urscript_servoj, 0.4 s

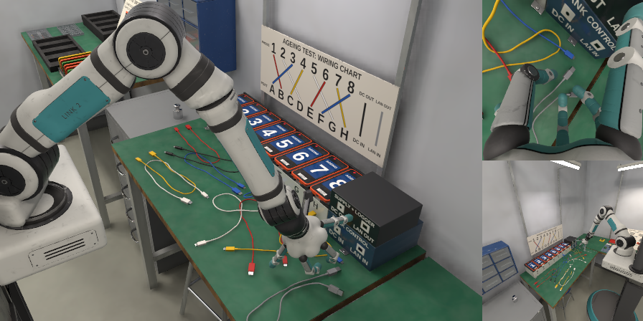R joints 30 44 109 93 15 -15, 614 -244 70, 51 1 -86, -21 -97 -13, 38, tips 0 -27 146, 110 -36 132, 16 22 147, -15 22 147, -111 -36 131. Torso joints 737. Base. Camera 74 -789 861, 42 71 -57, 86 -52 -1
servoj([0.5265, 0.7698, 1.9081, 1.6175, 0.2691, -0.2636])
rq_move(194)
set_thumb([0.000, -0.027, 0.146])
set_index([0.110, -0.036, 0.132])
set_middle([0.016, 0.022, 0.147])
set_ring([-0.015, 0.022, 0.147])
set_little([-0.111, -0.036, 0.131])
set_torso([0.737])
set_base([0.000, 0.000, 0.0000])

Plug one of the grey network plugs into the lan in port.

servoj([0.5158, 0.7973, 1.9068, 1.9911, 0.2772, -0.0763])
rq_move(197)
set_thumb([0.000, -0.026, 0.147])
set_index([0.113, -0.037, 0.129])
set_middle([0.015, 0.021, 0.147])
set_ring([-0.016, 0.021, 0.147])
set_little([-0.113, -0.037, 0.129])
